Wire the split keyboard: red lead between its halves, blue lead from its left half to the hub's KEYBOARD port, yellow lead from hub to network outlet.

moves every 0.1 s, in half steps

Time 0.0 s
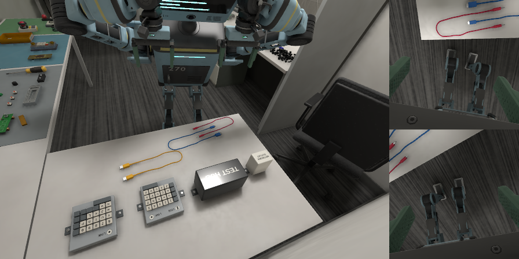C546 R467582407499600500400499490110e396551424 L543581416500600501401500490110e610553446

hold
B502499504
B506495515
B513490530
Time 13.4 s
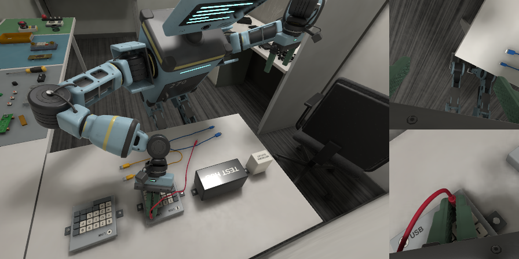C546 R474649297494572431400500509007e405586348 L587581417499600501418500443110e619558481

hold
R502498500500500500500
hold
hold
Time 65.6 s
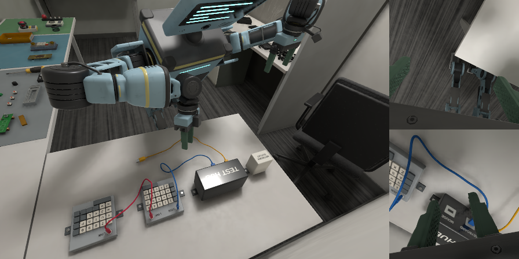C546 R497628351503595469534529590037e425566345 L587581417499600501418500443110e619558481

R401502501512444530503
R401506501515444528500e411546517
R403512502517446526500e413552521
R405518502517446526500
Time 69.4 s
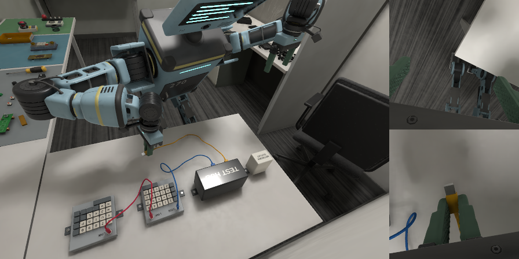C546 R464643354487599490439500579012e393585355 L586581417500600501418500443110e619557481

R579454510502466498500
R587462511502464498500
R589470512502464498500e583460468
R591476512502464498500
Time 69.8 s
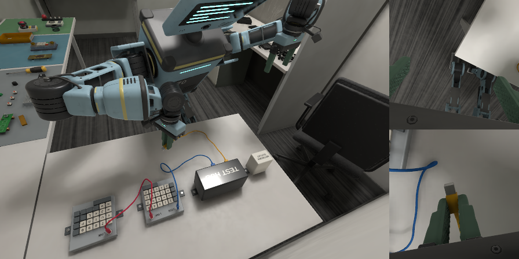C546 R483635356491599489421499561012e410577347 L587581417500600501418500443110e619557481

R593480510500464498500
R593486512500464498500
R593490512500464498500e590480490
R595492510500464498500
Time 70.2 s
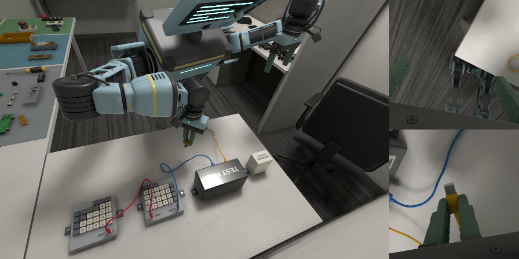C546 R503632358495599487407500537012e430572343 L586581417500600501418500443110e619557481

R595496510500464498500
R593502512498464498500
R593504512498464498500
R593508512498464498500
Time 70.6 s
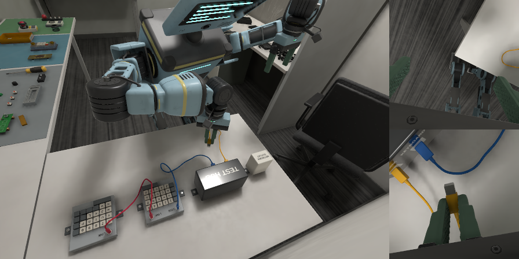C546 R524633360499599486401500511012e449572342 L586581417500600501418500443110e619557481

R591514510498464500500e583502515
R591520510498464500500
R590526510498466498500
R584534509496466498500
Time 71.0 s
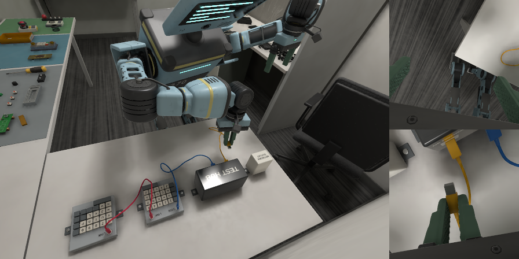C546 R543638362503599485401501485012e467574346 L587581417500600501418500443110e619557481

R574540504496468499500
R559538498496476499500
R543532492498482498500
R526522487
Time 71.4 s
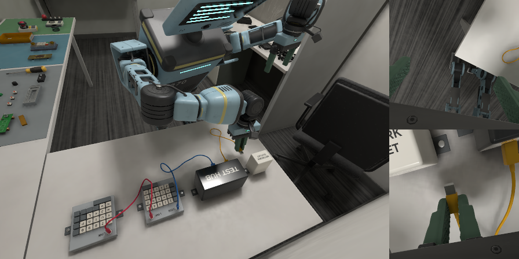C546 R555645361506599484405500468012e477579349 L587581417500600501418500443110e619557481

R511512489500496500500
R503504492
hold
hold
hold
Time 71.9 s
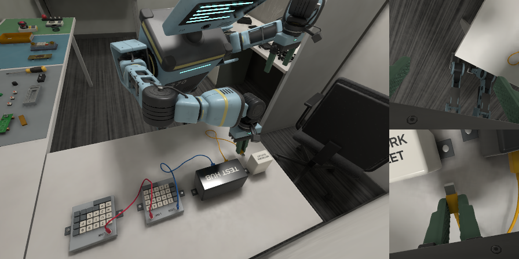C546 R556646360506599484405500467012e478581349 L586581417500600501418500443110e619557481

R510500503
R522500505
R535500509
R541500507
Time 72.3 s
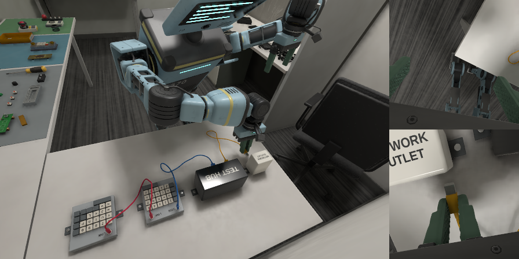C546 R561646361506599484405500467012e482581351 L587581417500600501418500443110e619557481

R540500505
R533500498
R521500493
R509500489
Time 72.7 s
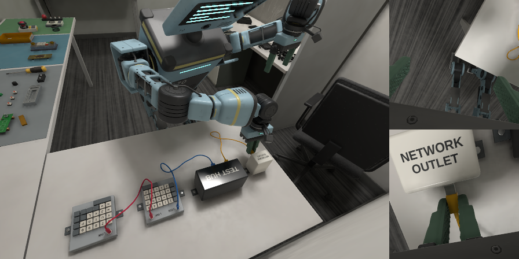C546 R567646360506599484405500468012e488583355 L587581417500600501418500443110e619557481

R506500489
R504500488
R503500490498502500500
R501500492
